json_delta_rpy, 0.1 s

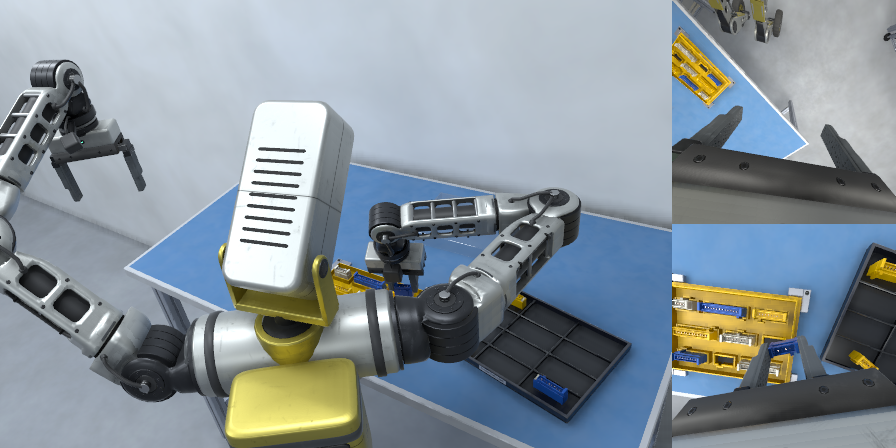R 359 -174 96, 24 -8 -97, -30 -95 1, 38. L 347 328 440, 0 0 -100, 0 100 0, 110. Base. Camera -566 -152 927, 82 8 -57, -2 -99 -17

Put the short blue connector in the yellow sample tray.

{"right": {"position": {"x": 1.2, "y": 7.1, "z": -11.0}, "rotation": {"roll": 0.1, "pitch": -0.2, "yaw": -4.9}, "grip": 0.00}}
